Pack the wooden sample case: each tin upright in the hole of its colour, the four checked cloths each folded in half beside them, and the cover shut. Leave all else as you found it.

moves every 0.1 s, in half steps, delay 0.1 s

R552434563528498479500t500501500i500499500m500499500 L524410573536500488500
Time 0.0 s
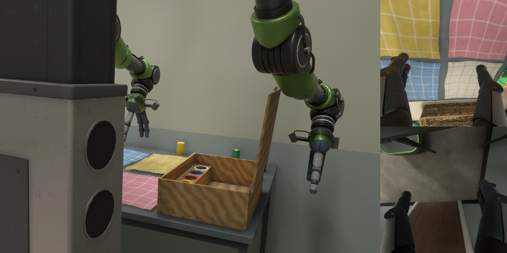C510 R584582474491599491534511593126t500425646i512574647m488574647e541494426 L451570553498600493464493407126t500575645i512426647m488426647e428480489

R575412583533500473500t500509500i500491500m500491500 L522408572
R574414577536504472500t500512500i500488500m500488500 L523408574537500486500
R571420569539510471500t500511500i500489500m500489500
R576422569544514470500t500510499i500490499m500490499
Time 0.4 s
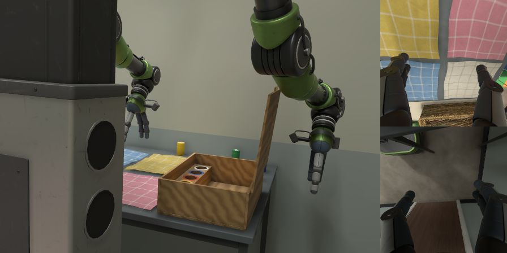C510 R589579478496600498536504593108t500437646i512562647m488562647e541494425 L451571552497600492464491407126t500575645i512426647m488426647e428479490

R580424570548516467500t500511500i500489500m500489500
R581424568548516467500t500511500i500489500m500489500
R578424566547518469500t500512500i500488500m500488500
R573424561542522473500t500501500i500499500m500499500
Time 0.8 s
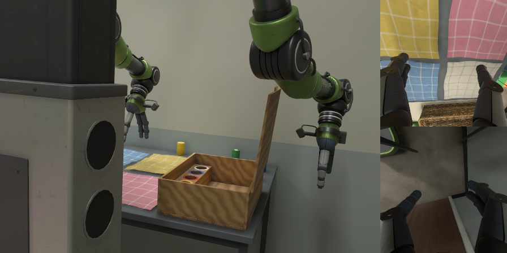C510 R597575484508598516544482588082t500450646i512549647m488549647e541496421 L450570552497600492464491407126t500575645i512426647m488426647e428480490

R566422559538528480500t500508500i500494500m500494500
R559422555532534488500t500504500i500496500m500496500 L525404575
R553418552530538491500
R552416551528540495500t500506500i500495500m500495500
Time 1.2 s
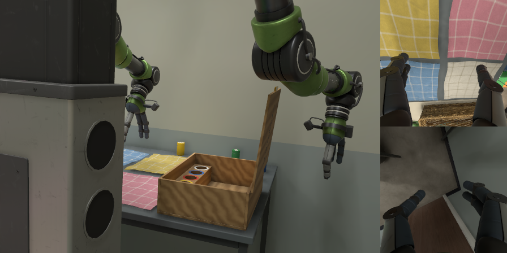C510 R604569490515595526559470575072t500455646i512544647m488544647e543496420 L450570552497600492464492407126t500575645i512426647m488426647e428479490

R550412550528540495500t500516498i500488499m500488499
R550410550528540495500t500500499i500500499m500500499 L524404573
R550408550528540495500t500495500i500503500m500503500
R548408550530540496500
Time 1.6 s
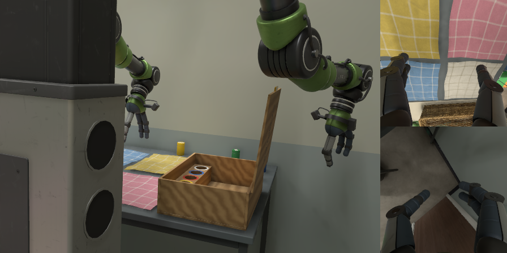C510 R609563495519593531575466556063t500460645i512540646m488540646e546494421 L451570552497600492464492407126t500575645i512426647m488426647e428479491

R548408550529540498500
R547406547527540497500
R549406548528540495500
R546406549528540495500
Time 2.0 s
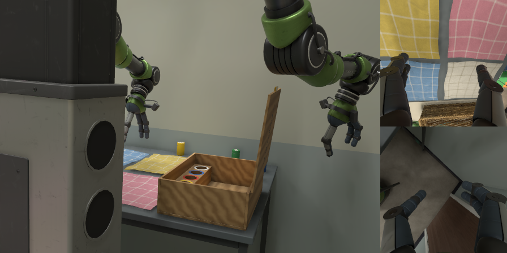C510 R614556500523591534588466534069t500456646i512542647m488542647e548493422 L451570552497600492464492407126t500575645i512426647m488426647e428479490

R542410544526536494500
R536418538524530495500
R531428531520520493500
R525436525
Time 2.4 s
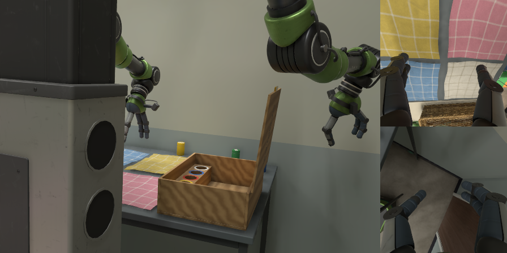C510 R617551504527590536593467515069t500456646i512542647m488542647e550492422 L451571552497600492464492407126t500575645i512426647m488426647e428479490

hold
R520444518511502488500
hold
hold
B501502500
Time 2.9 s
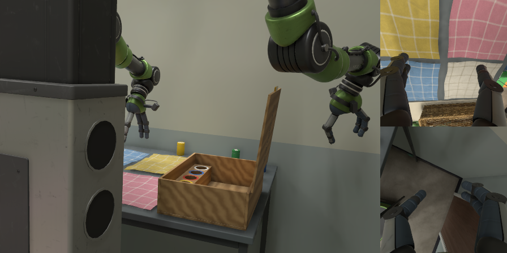C510 R617551505527589536593467512069t500456646i512542647m488542647e550492422 L451571552497600492464492407126t500575645i512426647m488426647e428479490

B504510500
B511524500
B517536500
B519542500
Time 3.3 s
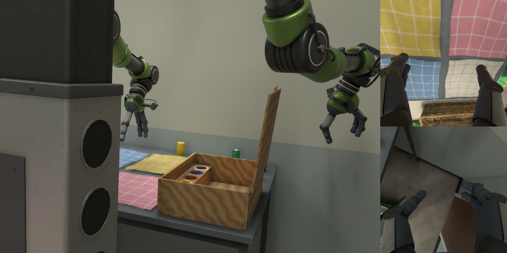C510 R613551508527589536594467512069t500456646i512542647m488542647e543492429 L446570557497600493464492407126t500575645i512426647m488426647e421479498

R512440527 B518540501
R522440519512500486500 B514531501
B507515500
B504504500
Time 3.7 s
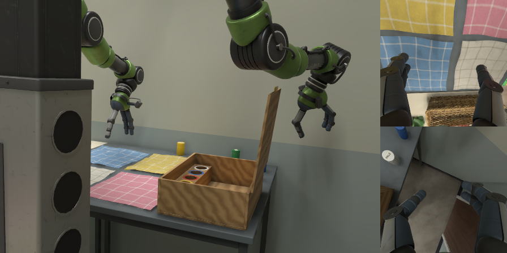C510 R597550524528590535593466513069t500456646i512542647m488542647e532492440 L431572572498600491464491407126t500575645i512426647m488426647e411479508

B510504500
R534440512514500487500 B521511499
B530517499
R507446541 B535521501
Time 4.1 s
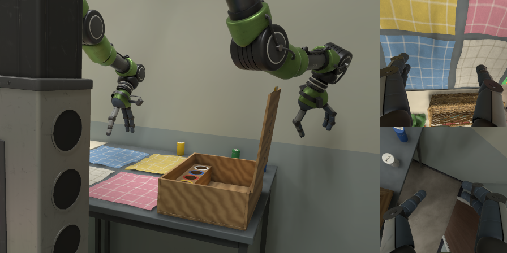C510 R601549526528589537593466511069t500456646i512542647m488542647e532491449 L434569574497600493464493407126t500575645i512426647m488426647e410479517

R500460530506500490500 B537523501
R505466512507500492500 B535522501
B528517500
R526448498 B518511499
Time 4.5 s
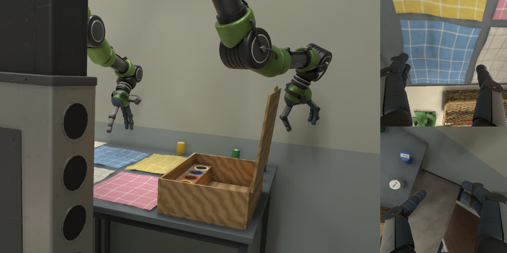C510 R594551549528590535593466513069t500456646i512542647m488542647e528492466 L427572597498600491464491407126t500575645i512426647m488426647e407479535

B506504500
R533456514
R516510513499500502500 L536424568
R502556501492500510500 L518478517508500498500
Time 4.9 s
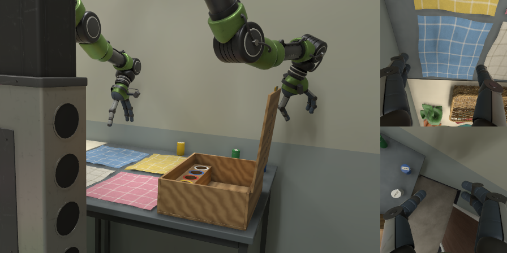C510 R596541553532585541591460511069t500456646i512542647m488542647e532488473 L429561606502600505465506407126t500575645i512426647m488426647e408474541

R486562492489500512500 L493520467494500503500
R476538482 L472534432486500504500
L466518429492500502500
R484494480 L482486463503500499500
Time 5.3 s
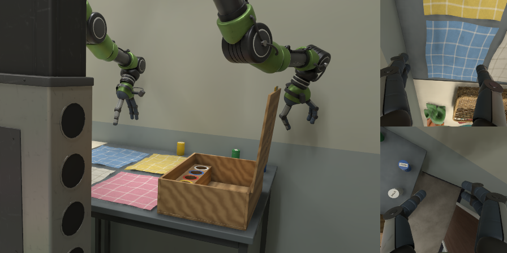C510 R596551552527589536593466512069t500456646i512542647m488542647e530489470 L430568601499600497464497407126t500575645i512426647m488426647e406480535

L504456509515500494500
L522444539
L525452541
L516466525
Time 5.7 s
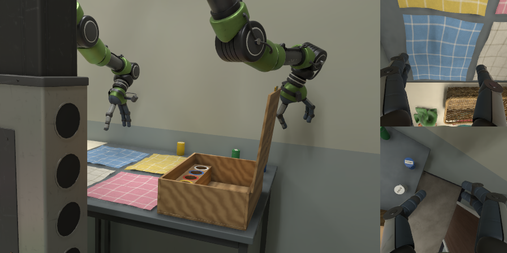C510 R594550550528589536593466512069t500456646i512542647m488542647e531488471 L427568598499600497464497407126t500575645i512426647m488426647e407479536

L502476501508500498500
R495496493t500502500i500498500m500498500 L505460516515500494500t500497500i500503500m500503500
R489496491502506501500t500505500i500497500m500497500 L511450529522496494500t500489500i500511500m500511500
R487502495500512504500t500502500i500498500m500498500 L517450539524490493500t500488500i500512500m500512500
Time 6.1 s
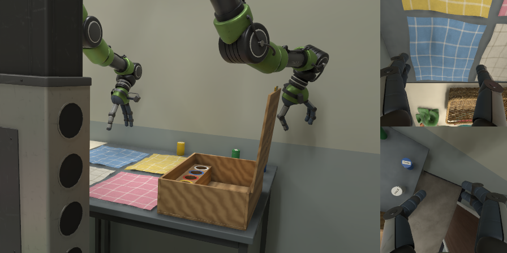C510 R595550551527589536593466512068t500457646i512542647m488542647e531489471 L427569598499600496464496407126t500573646i512428647m488428647e406481535

R480508498498522508500t500506500i500495500m500495500 L518464533528484495500t500489500i500511500m500511500
R472508501497530510500t500501500i500498500m500498500 L513476518531476494500t500489500i500511500m500511500
R462506499497536510500i500499500m500499500 L504484500531472494500t500489500i500511500m500511500
R455502498499540511500t500498500 L497484489528470495500t500489500i500511500m500511500
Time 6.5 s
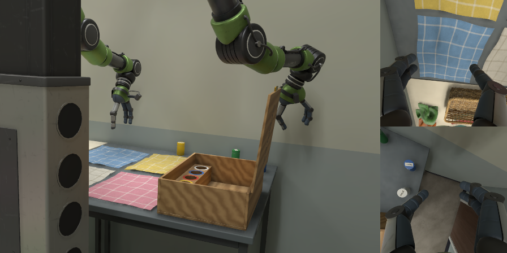C510 R591551551528591531595470500060t500461646i512538647m488538647e527491470 L429568600500600506473506404097t500558646i512444647m488444647e404488528

R455500495499540511500 L496480486524470497500t500489500i500511500m500511500
R456502496499540511500 L498476487522470498500t500489500i500511500m500511500
R459506500498540512500 L500476491519472499500t500489500i500511500m500511500
R461508501498540512500 L501484489516472500500t500489500i500512500m500512500
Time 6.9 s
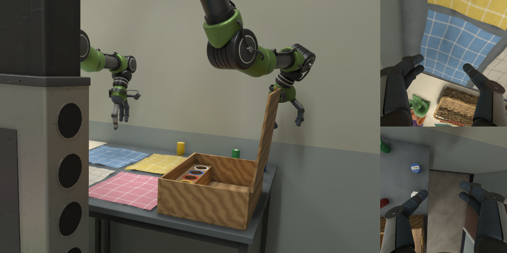C510 R584551551529593523595476479061t500460646i512538647m488538647e522494469 L428564599499598520491520402070t500544646i512457647m488457647e400495519

R462508499498540512500 L501492489516472500500t500489500i500511500m500511500
R460506498499540511500 L501492489519470499500t500494499i500504499m500504499
R458504497499540511500 L499490490519470499500t500498500i500502500m500502500
R458504497499538511500 L499492490521470500500t500495499i500504499m500504499
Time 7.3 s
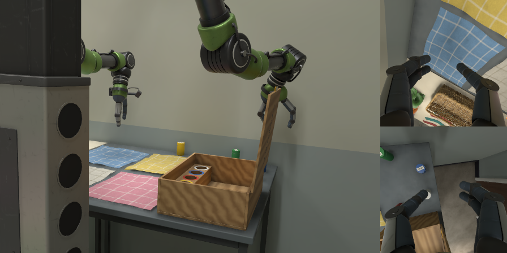C510 R577552552527595515588481457061t500460646i512538647m488538647e518497467 L428563598495596529507529405049t500533646i512467647m488467647e398499512

R463504497499534511500 L500492491519474499500t500486497i500511498m500511498
R471504498500528509500 L501494494514480499500t500498500i500501500m500501500
R483504497499518506500 L502496497510486499500t500503501i500499501m500499501
hold
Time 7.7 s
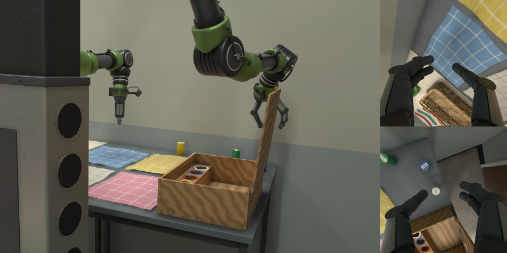C510 R571553552524597509580486441061t500460646i512538647m488538647e515498466 L428561598491592537520538410037t500527645i512472646m488472646e397501508

hold
hold
hold
hold
